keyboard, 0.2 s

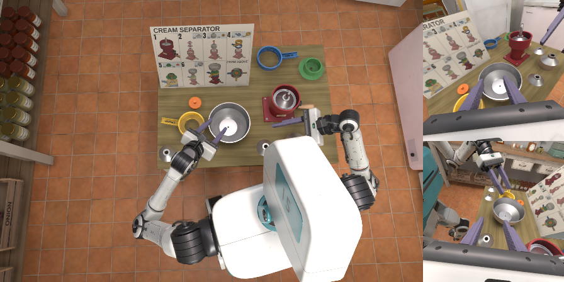R 243 1050 272, -79 61 -1, -2 -1 100, 56. L 17 1079 311, 45 61 65, 83 -1 -56, 56. Base. Camera 1979, 0 97 23, 100 0 0

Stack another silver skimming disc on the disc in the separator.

R> d3 f48 s4 q1 l3 L> a41 f14 s18 q5
